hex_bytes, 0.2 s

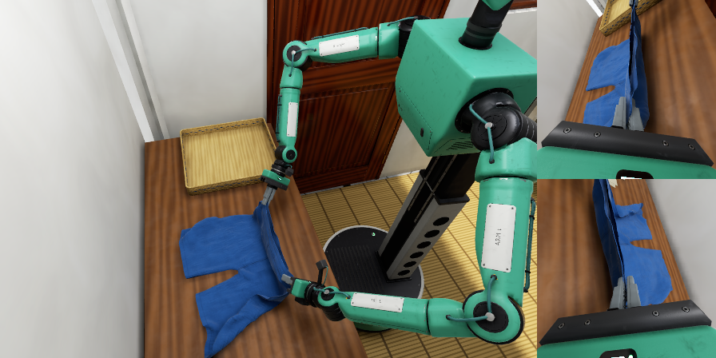R -4 1000 767, -38 60 -70, -76 -63 -13, 3. L 67 1007 455, -57 55 60, 75 64 13, 3. Base. Camera 1944, 1 75 67, 100 -1 0

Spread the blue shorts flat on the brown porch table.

7DA52A8008097EB6C2F7782BAD28317E37E0945FFF800800800
